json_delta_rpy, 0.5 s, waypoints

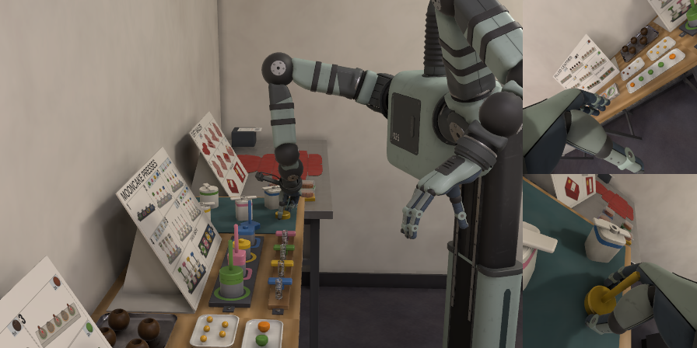R 304 -414 6, 19 -14 -97, -56 -83 1, 49, tips 13 10 105, 20 70 105, 6 74 105, -8 34 55. L 307 471 273, 0 0 -100, -100 0 0, 81, tips 13 10 103, 18 -89 104, 3 -89 105, -11 -90 102. Base. Camera 805 1329 625, -23 -94 -26, -97 25 -2

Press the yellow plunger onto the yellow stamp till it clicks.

{"right": {"position": {"x": 0.9, "y": 1.4, "z": -2.2}, "rotation": {"roll": 0.7, "pitch": -0.3, "yaw": 0.3}, "grip": 0.55, "thumb": {"thumb_x": -0.1, "thumb_y": 0.9, "thumb_z": 0.0}, "index": {"index_x": 0.1, "index_y": -3.3, "index_z": 0.1}, "middle": {"middle_x": 0.0, "middle_y": -4.6, "middle_z": -0.1}, "ring": {"ring_x": -0.5, "ring_y": -0.1, "ring_z": 0.2}}, "left": {"position": {"x": 0.4, "y": 0.0, "z": 0.0}}, "base": {"forward": 0.1, "left": -0.1, "turn_left": 0.0}}
